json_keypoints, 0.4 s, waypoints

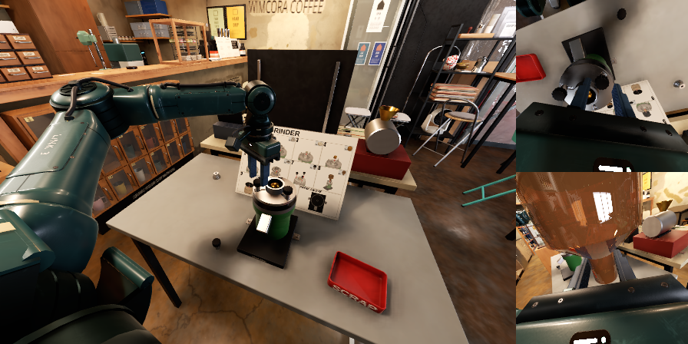R 553 -301 276, 41 91 1, 91 -41 0, 42. L 466 238 229, 0 0 -100, 40 92 0, 39. Base. Head 29 35. Camera 107 42 530, 72 39 -57, 48 -88 0
{"right": {"points": [503.7, -410.7, 274.2, 524.6, -288.6, 275.6, 581.0, -313.9, 275.6]}, "left": {"points": [466.1, 237.6, 349.4, 478.0, 264.9, 229.4, 454.4, 210.9, 229.3]}, "base": [0.0, 0.0, 0.000], "head": [0.501, 0.606]}

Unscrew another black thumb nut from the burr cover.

{"right": {"points": [504.2, -411.6, 275.8, 529.0, -291.4, 276.2, 576.4, -312.3, 276.3]}, "left": {"points": [465.1, 238.5, 341.1, 472.9, 254.8, 221.2, 459.0, 222.7, 221.0]}, "base": [-0.3, 0.3, 0.000], "head": [0.487, 0.592]}
